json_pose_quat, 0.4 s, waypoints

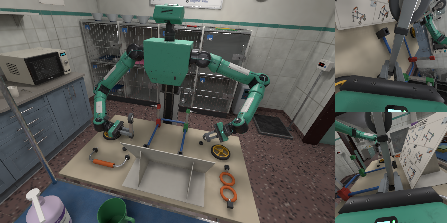R 531 -106 140, -1 99 -10, 99 0 -10, 15. L 436 346 139, 3 -81 -59, -56 -50 66, 15. Base. Camera 1204 250 761, -84 -17 -52, -23 97 5
{"right": {"position": [0.531, -0.106, 0.140], "rotation": [0.500, -0.548, -0.500, -0.446], "gripper": 0.015}, "left": {"position": [0.436, 0.346, 0.139], "rotation": [0.431, 0.854, -0.254, 0.146], "gripper": 0.015}, "base": [0.000, 0.000, 0.000]}

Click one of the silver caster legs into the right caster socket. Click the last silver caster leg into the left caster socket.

{"right": {"position": [0.537, -0.084, 0.144], "rotation": [0.504, -0.498, -0.502, -0.496], "gripper": 0.000}, "left": {"position": [0.468, 0.338, 0.155], "rotation": [0.441, 0.788, -0.368, 0.221], "gripper": 0.000}}
